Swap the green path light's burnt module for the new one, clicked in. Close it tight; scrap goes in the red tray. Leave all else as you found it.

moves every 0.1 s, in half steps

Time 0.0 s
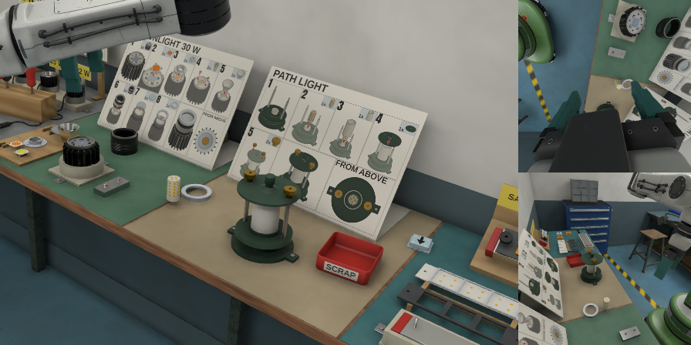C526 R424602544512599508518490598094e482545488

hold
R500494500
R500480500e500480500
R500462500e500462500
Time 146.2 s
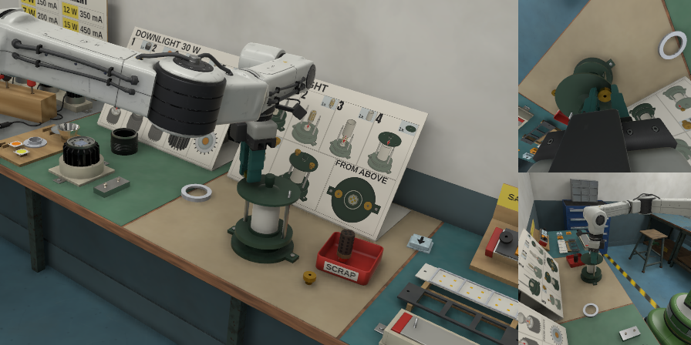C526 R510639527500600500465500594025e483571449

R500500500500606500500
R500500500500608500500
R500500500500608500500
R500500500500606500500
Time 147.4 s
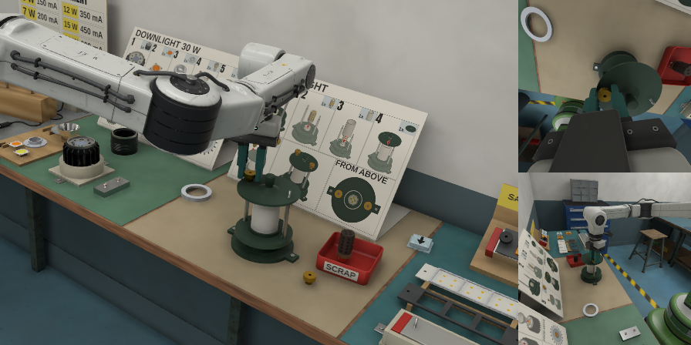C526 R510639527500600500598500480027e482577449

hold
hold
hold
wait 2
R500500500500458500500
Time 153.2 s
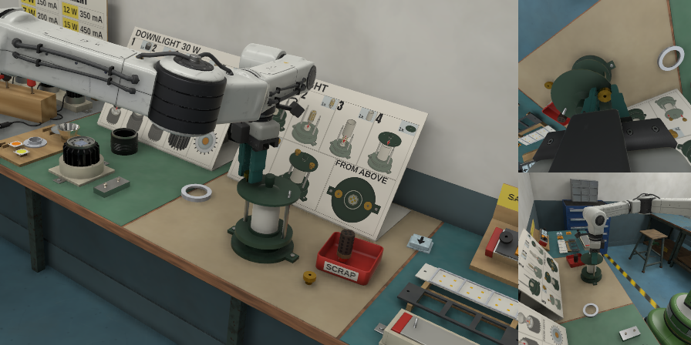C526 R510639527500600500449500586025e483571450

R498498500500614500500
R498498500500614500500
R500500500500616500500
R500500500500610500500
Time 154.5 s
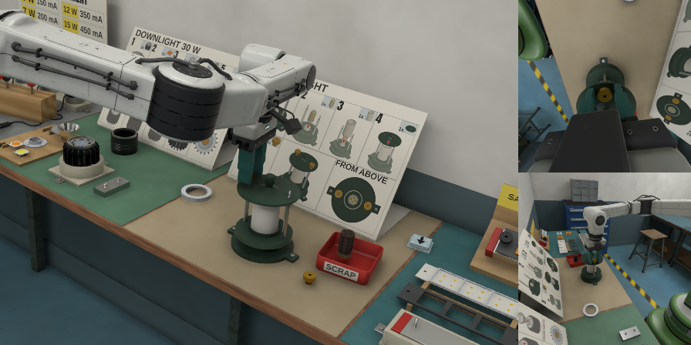C526 R510639527500600500548500588035e483572449

hold
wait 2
R498486500
R498472500e501490496
R500458500e502484498
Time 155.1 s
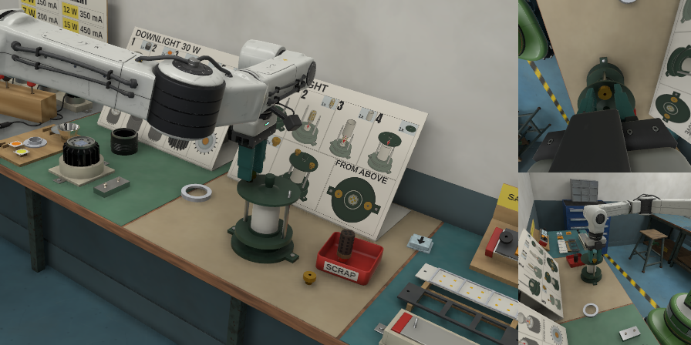C526 R510636527500600500548500588035e483571449

R504454497500498500507e503478496
R521460477500486500500e500478486
R538470455500474500500
R543482447500468500500
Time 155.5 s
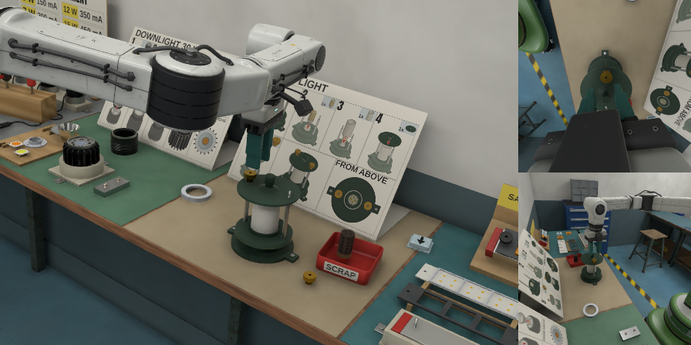C526 R515628522500600500539500592039e483567446

R540492453500466500500
R540500455500464500500
R540506455500464500500
R540510455500464500500
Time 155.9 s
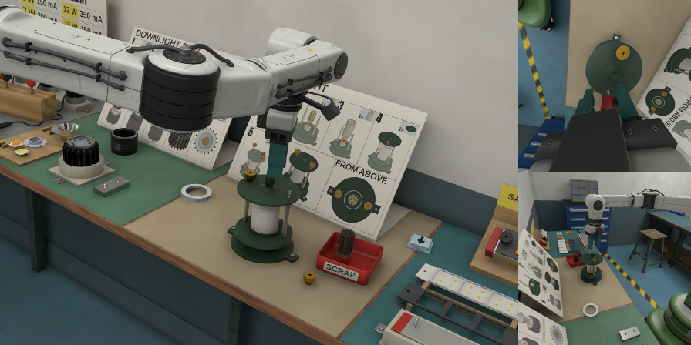C526 R523628512500600500514500599042e481566441

R538516457500464500500
R536520458500464500500
R536524458500464498500
R533530460500464498500
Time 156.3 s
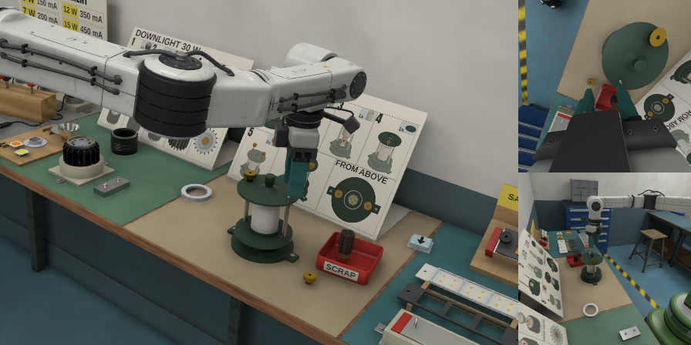C526 R531632503500600501487499599042e480567438

R531534464500464500500
R528540467500464500500
R528544469500462498500
R524546473500462498500
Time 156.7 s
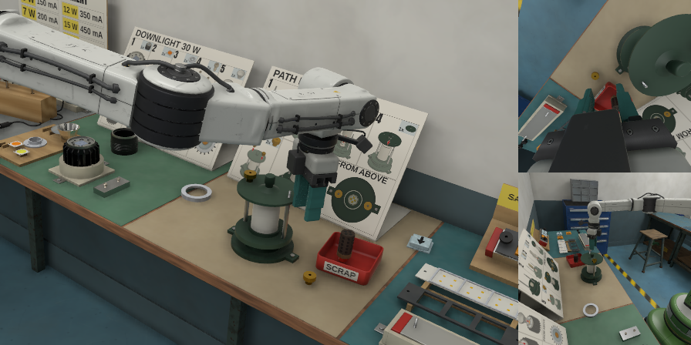C526 R538640496500600501461499592042e480571438

R521550477500464500500
R517554480498464500500
R514556484498464498500
R509560489500468498500
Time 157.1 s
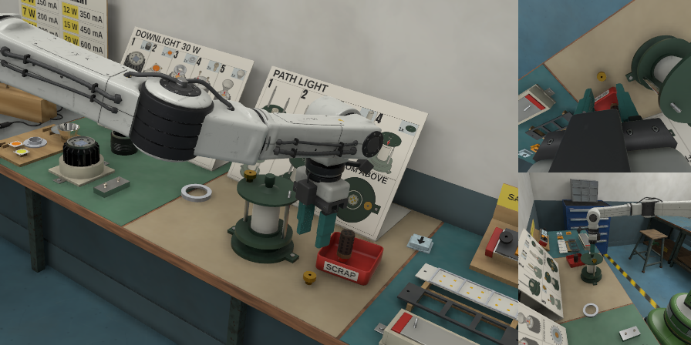C526 R542652491500600500438500578042e479576440

R507562493500472500500
R503552494500482500500
R502534498
R500516498
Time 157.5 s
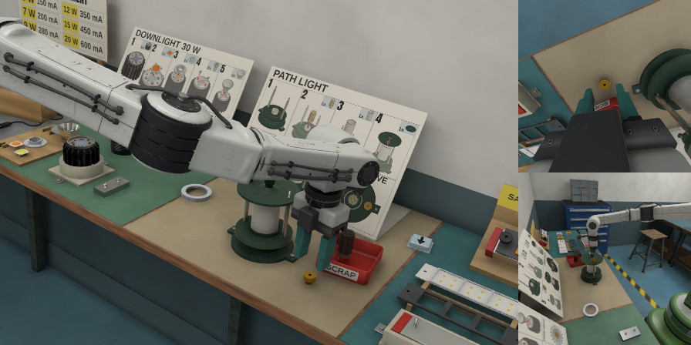C526 R543663490500600500428500569042e479582443

R500504500
hold
hold
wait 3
R500512500500498500500
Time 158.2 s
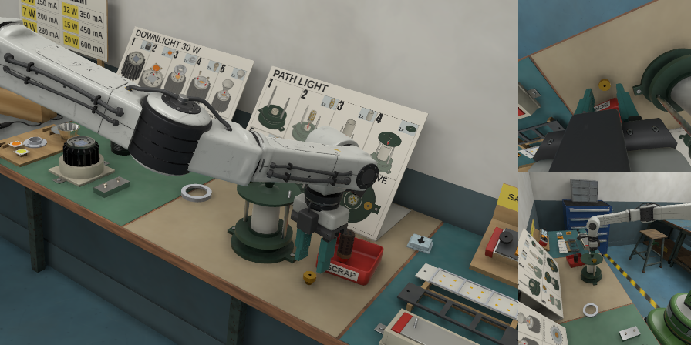C526 R543663490500600500428500569042e479582443

R500526500
R500538500
R500538500
R498530502
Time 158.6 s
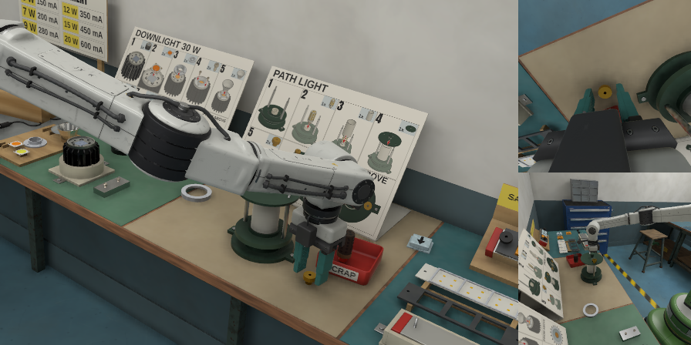C526 R543671490500600500427500569042e478586446

R500518500
R500508500
hold
hold
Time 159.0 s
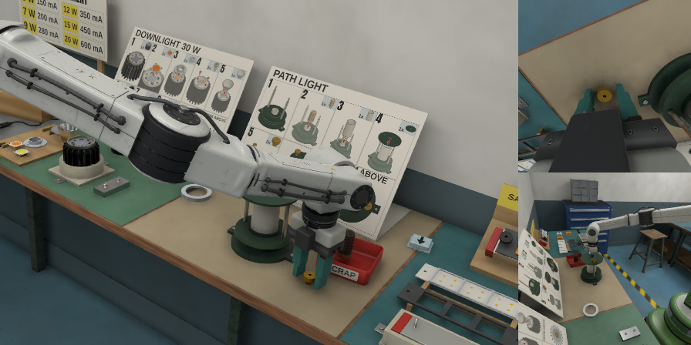C526 R543673490500600500427500569042e478587447

R500498498500500500460
R500498500500500500460
R500500500500500500460
R500500500
hold
R500498500500500500466
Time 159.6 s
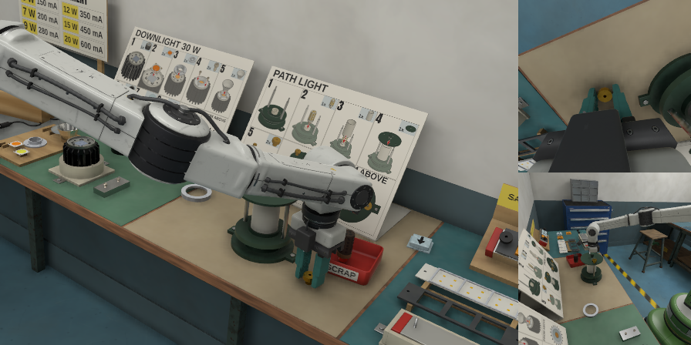C526 R543673490500600500427500569025e478587447

hold
hold
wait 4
R498486500
R498468500500498500500
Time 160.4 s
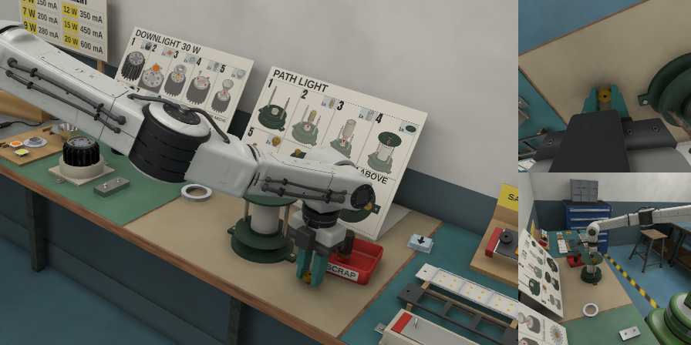C526 R543672490500600500427500569024e478587446

R500448502500488500500
R497436504500476500500
R495432507500466500500
R495434509500462500500
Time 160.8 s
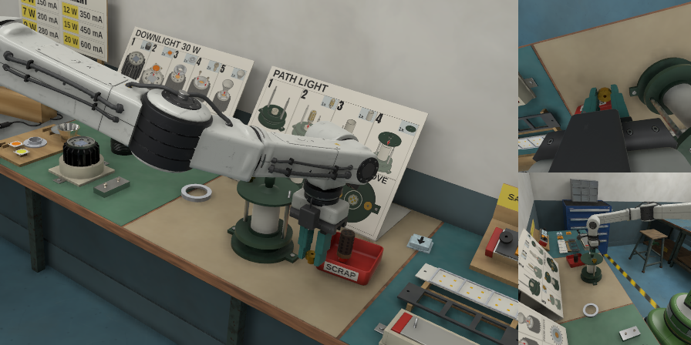C526 R542659491501600500418500557024e479580442

R492438513500462502500
R490438517500462502500
R489440521500462500500
R487442524500462500500e503478496
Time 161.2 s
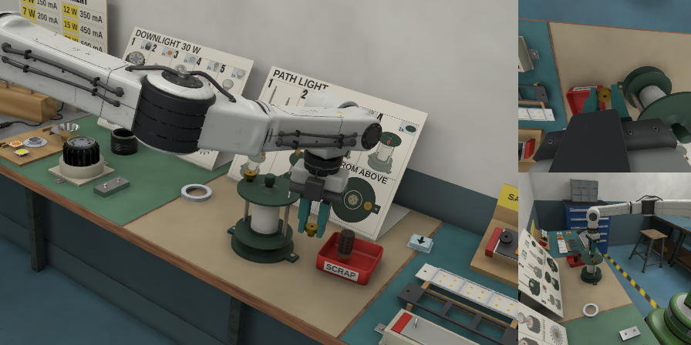C526 R540646495500600500405500531024e480572440

R484446530500462500500e502482500
R479452534500462502500e505478507
R479456540500462500500e507472509
R476462543500462500500
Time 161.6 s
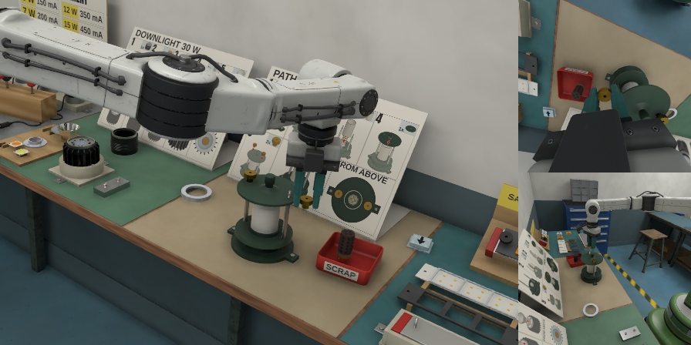C526 R536636502500600500400500503024e481568441

R474470547500464500500
R473480549500470502500
R477494539500480502500
R484504526500490500500
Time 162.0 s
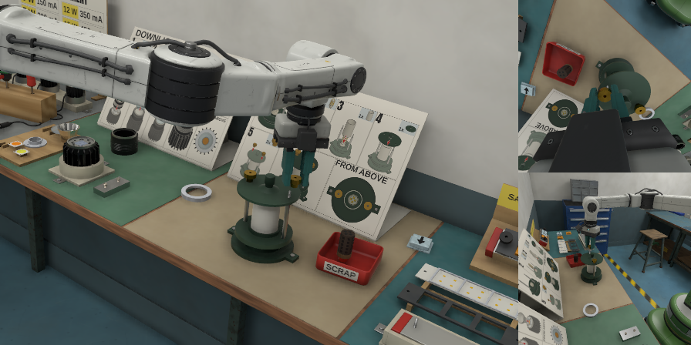C526 R531632511500600499402500481024e483565445

R492504511
R497502506
hold
hold
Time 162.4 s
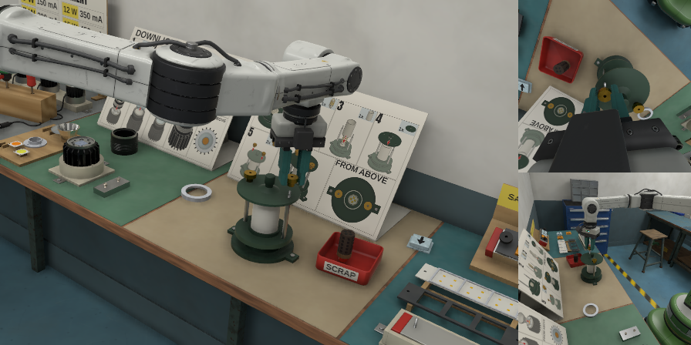C526 R530632513500600500402500480024e483565446

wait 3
R498504500
R498510500502500500500
R500518500
R500522500
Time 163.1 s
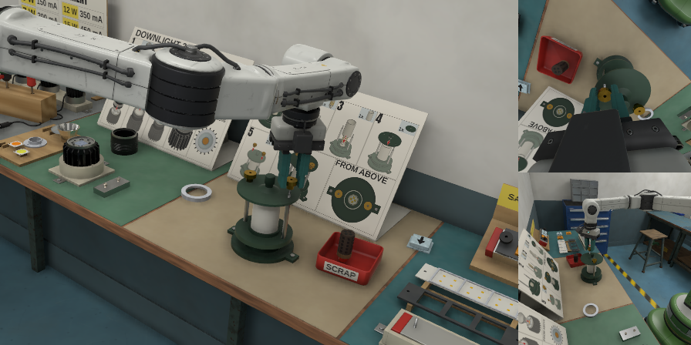C526 R530635513500600501402500480024e483567446

R500520500
R500514500
R500510500
R500506500500508500500
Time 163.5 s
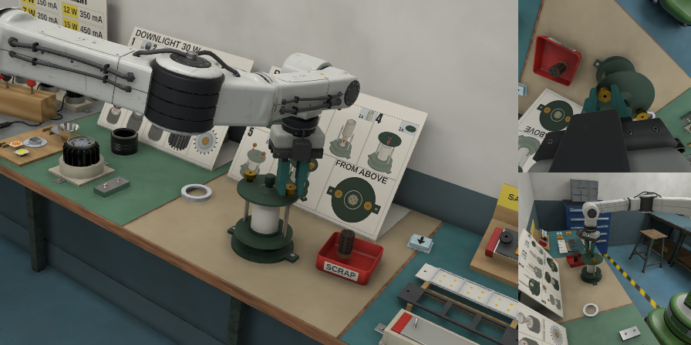C526 R530638513500600500402500480024e483569446

R500502500500546500500
R500502500500588500500
R500502500500610500500
R500502500500614500500
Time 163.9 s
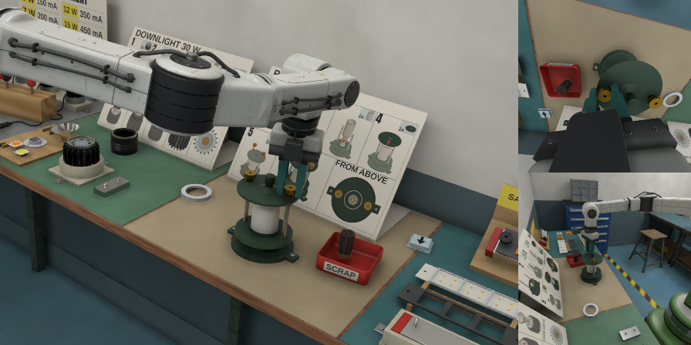C526 R530638513500600500405500532024e483569446

R500502500500614500500e498512500
R500502500500614500500
R498502500500616500500
R498502500500616500500
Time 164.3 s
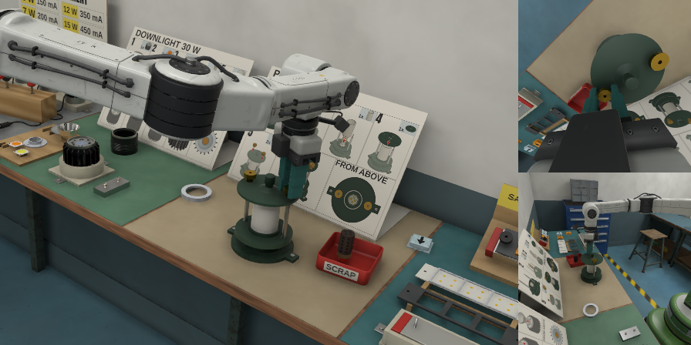C526 R530638513500600500460500592024e482571446

R498502500500614500500
R498502500500614500500
R498502500500616500500
R498502500500616500500
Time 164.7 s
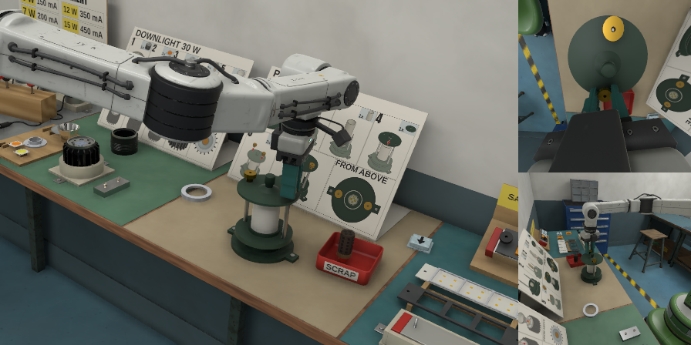C526 R530638513501600500542500591024e482571446

R500502500500614500500e498514502
R500502500500614500500
R500502500500614500500
R500502500500614500500
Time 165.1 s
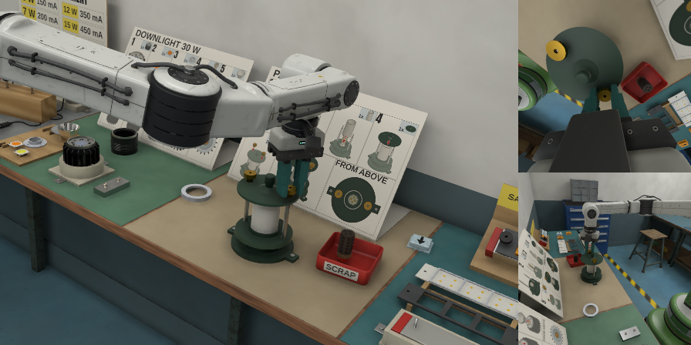C526 R530638513500600499595500531024e482573446

R500502500500616500500
R500502500500608500500
R500502500500568500500
R500502500500526500500
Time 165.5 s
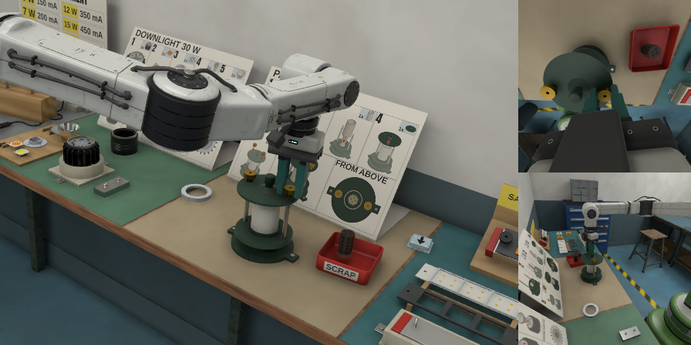C526 R530638513500600499593500462024e482575447

hold
hold
R500502500500500500511
hold
hold
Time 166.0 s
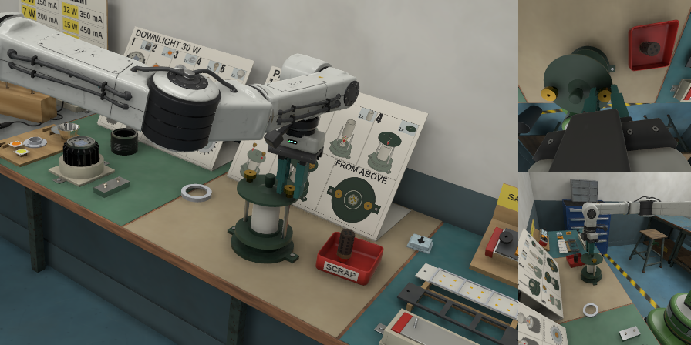C526 R530639513500600499592500460028e482575447

hold
hold
hold
R500500500500492500500
R500500500500456500500
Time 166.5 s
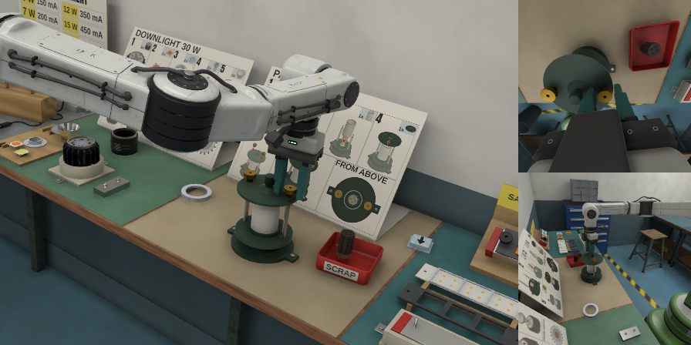C526 R530639513500600499592500462035e482575447

R500498500500416500500
R500498500500394500500
R498498500502390500500
R500500500502390500500
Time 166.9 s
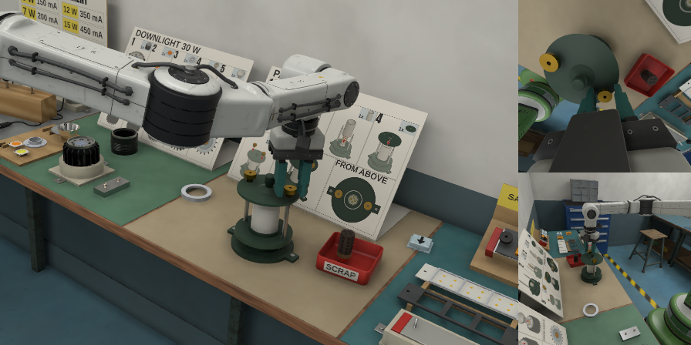C526 R530639513500600500595500530035e482573446

R500500498500390500500
R500498500500390500500
R500498502500390500500e500498500
R500500500500390500500
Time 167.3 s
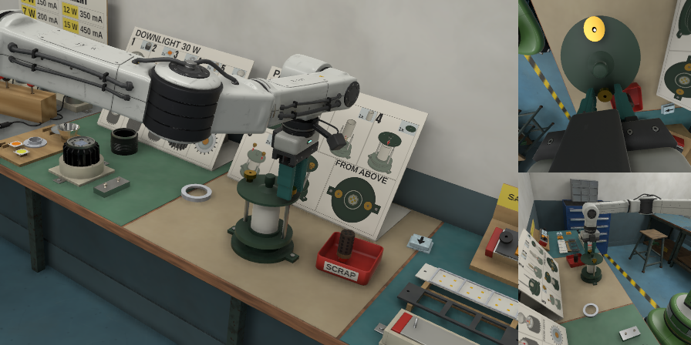C526 R530639513500600500544500590035e482572446

R500500500500388500500
R500498500500388500500
R498498500500390500500
R498498500500390500500
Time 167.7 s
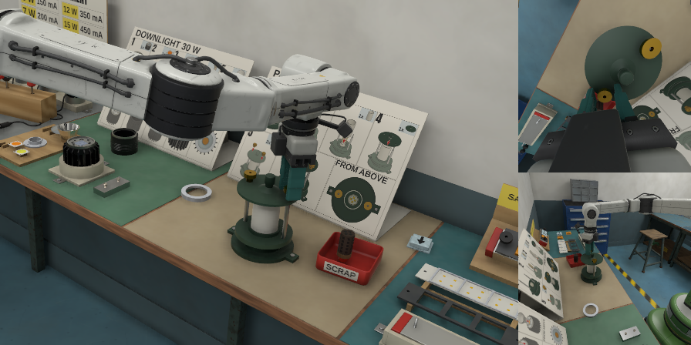C526 R530639513500600500465500594035e482570446

R500498498502390500500
R500500500502390500500
R500500500500390500500
R500498500500390500500
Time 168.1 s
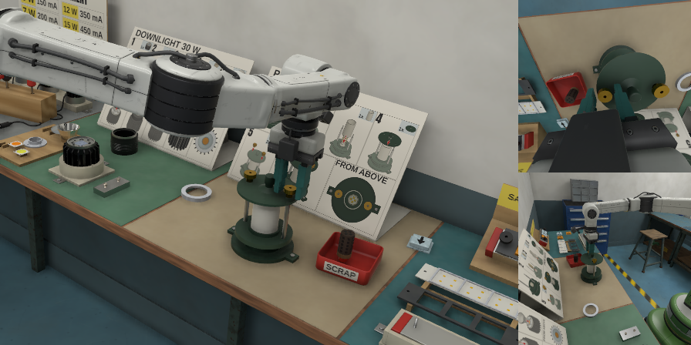C526 R530639513500600500408500539035e483569446

R500498500500390500500
R500500500500390500500
R500500500500390500500e500506502
R500498500500390500500
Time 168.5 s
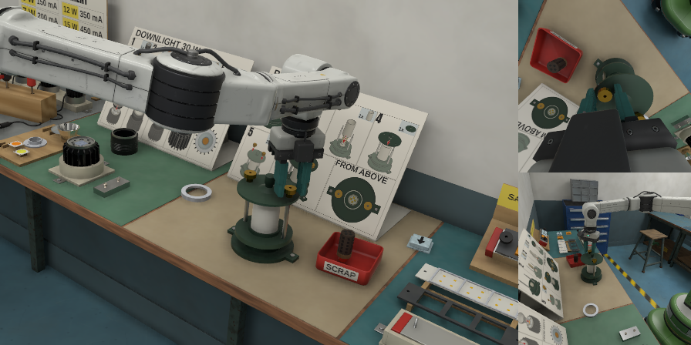C526 R530639513500600500408500460035e483569447

R498498498500390500500
R498500500500390500500
R500500500500390500500
R500498500500390500500
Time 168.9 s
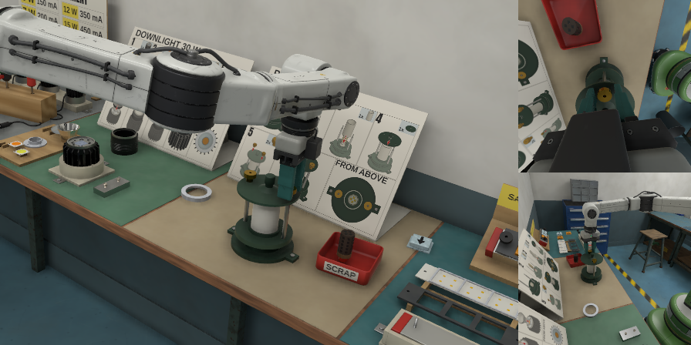C526 R530639513500600500465500406035e483568446

R500498500500390500500
R500498500500390500500
R500500500500396500500
R500500500500434500500
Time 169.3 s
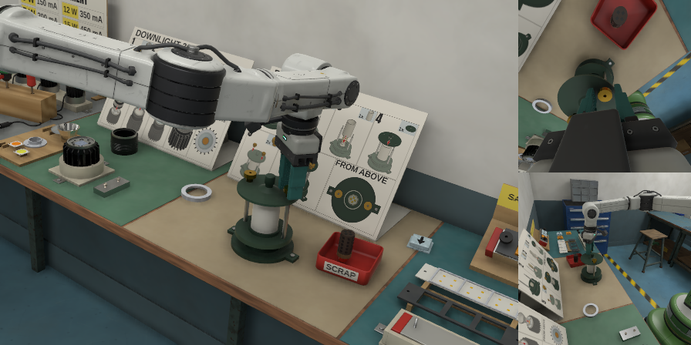C526 R530638513500600500543500410035e483567446

hold
hold
R500498498500500500465
hold
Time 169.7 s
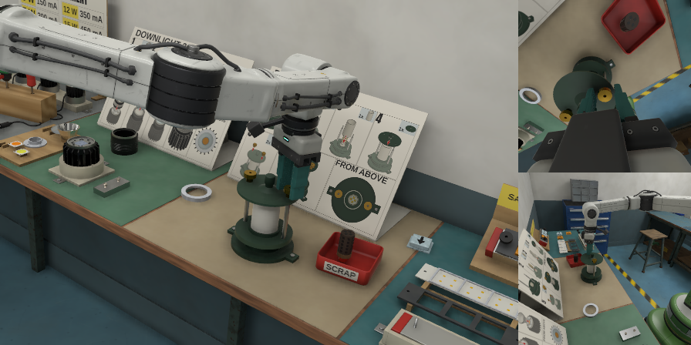C526 R530638513500600500552500415035e483567446

hold
hold
hold
R500500500
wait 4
R500502500
hold
hold
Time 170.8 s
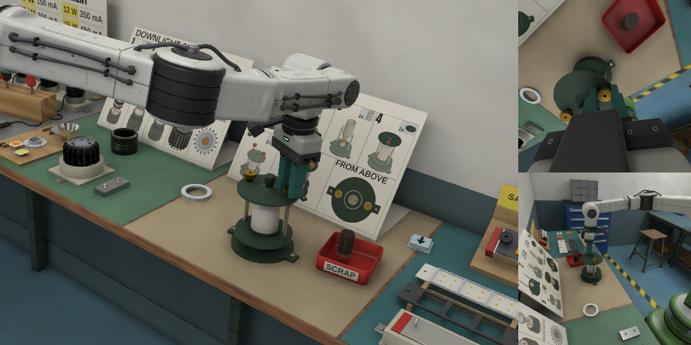C526 R530638513500600500552500415024e483567446

R500502500500544500500
R500502500500590500500
R500502500500610500500e500512502
R500502500500612500500
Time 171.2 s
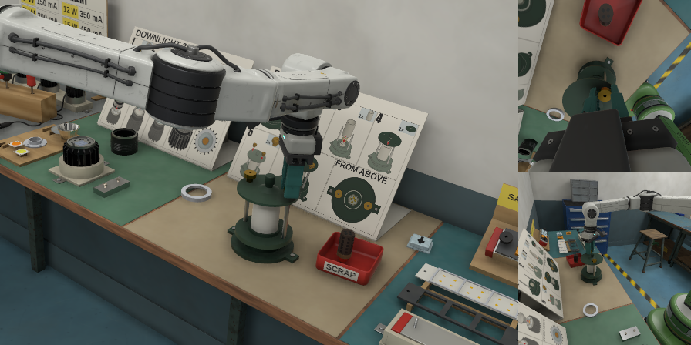C526 R530638513500600500504500400024e483567446

R500502500500612500500
R500502500500612500500
R500502500500612500500
R500502500500612500500
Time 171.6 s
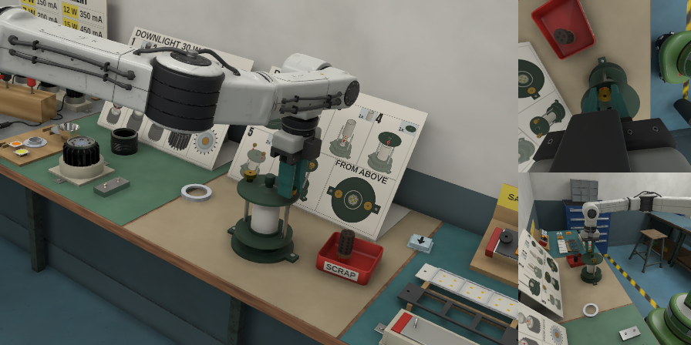C526 R530638513500600500430500429024e483568446

R500502498500612500500
R500502498500612500500
R500502498500612500500
R500502500500612500500
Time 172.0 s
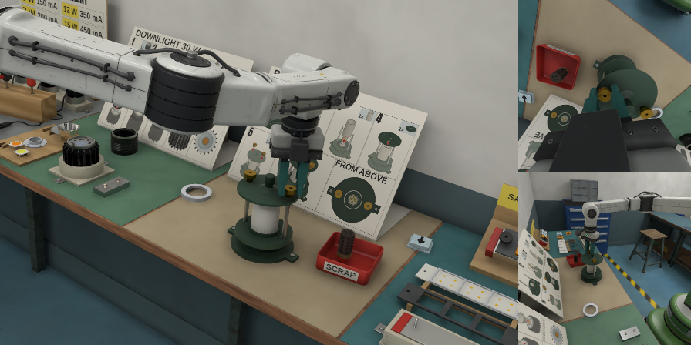C526 R530638513500600500400500502024e483569446

R500502500500610500500
R500502500500610500500e498514500
R500502498500612500500
R500502498500612500500
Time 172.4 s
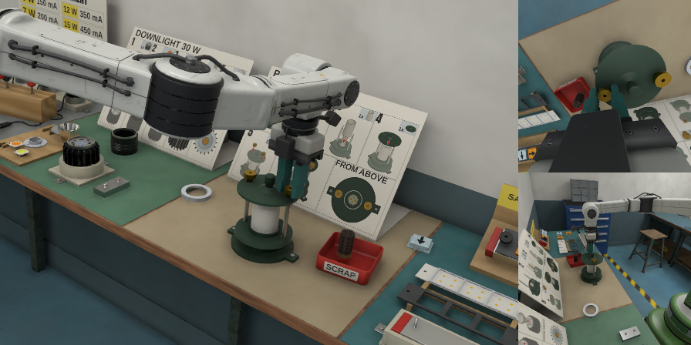C526 R530638513500600500432500573024e482570446

R500502498500612500500
R500502500500612500500
R500502500500612500500
R500502500500612500500
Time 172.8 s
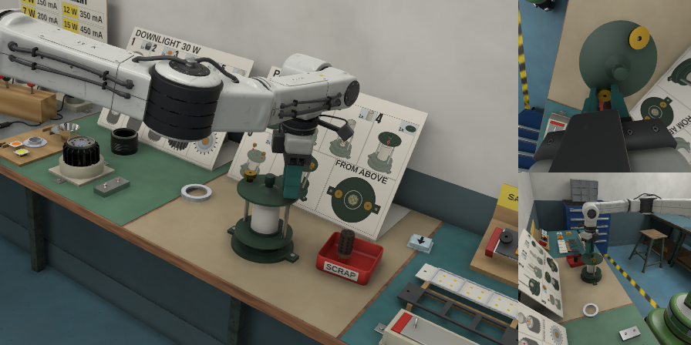C526 R530638513500600500506500600024e482571446

R500502500500612500500
R500502500500612500500
R500502500500612500500
R500502500500612500500
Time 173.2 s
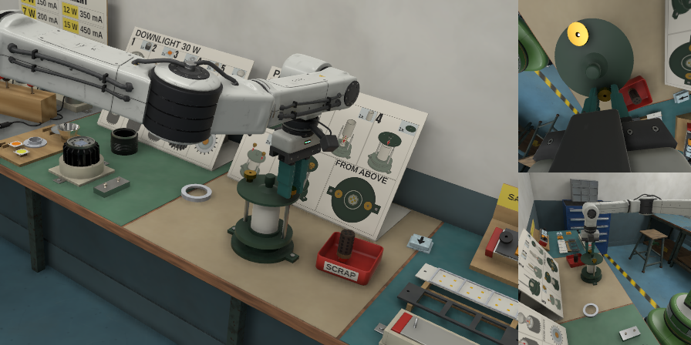C526 R530638513500600500577500564024e482572446

R500502500500612500500e498516502
R500502500500612500500
R500502500500612500500
R500502500500604500511
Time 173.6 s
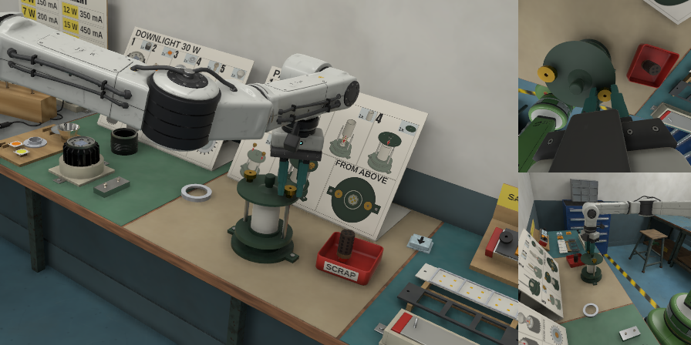C526 R530638513500600500599500488024e482574446

R500502500500566500500
R500502500500526500500
hold
hold
